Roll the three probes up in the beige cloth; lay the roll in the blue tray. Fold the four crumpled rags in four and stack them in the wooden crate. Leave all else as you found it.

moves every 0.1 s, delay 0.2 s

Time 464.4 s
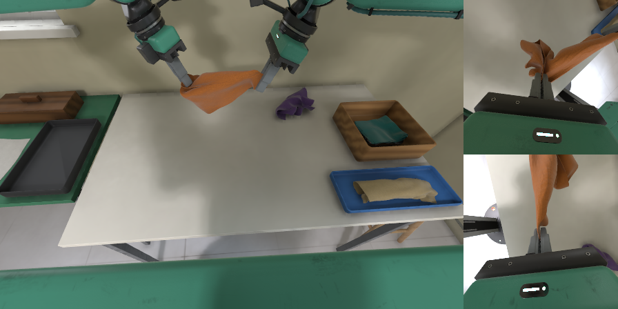C553 R519571354464593498496500600002e620514308 L476576358539592505560478423003e378518301 E497553

R506483501500500493500 L510516498509511491500e490523503
R505484501501500493500 L511517498508511491500e491523503
R504483501501500493500 L511517497508511491500
R504482501500500493500 L512518497509511491500
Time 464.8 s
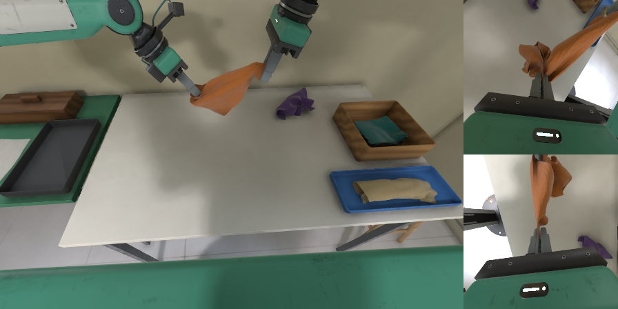C553 R521566355474597499496500600002e615508308 L482583358554584509544481412003e374527302 E497553

R503482501500500493500 L513518497509511492500
R502482501501500493500 L514519497509511492500
R502482501501500493500 L514518497509511492500
R501482501501500494500e484486499 L515518497509511492500
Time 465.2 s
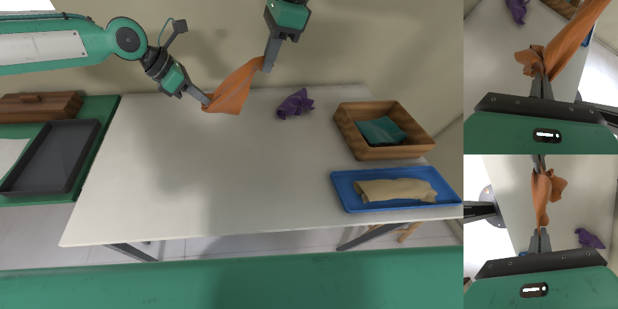C553 R521560355486599499496500600002e609503308 L488588357568573509527487405003e371537304 E497553

R499483501501500494500 L517517497508511492500
R498484502501500493500 L519517496508511492500
R498484502501500493500 L518516496508510492500
R499487501500500496500 L511513497505506496500
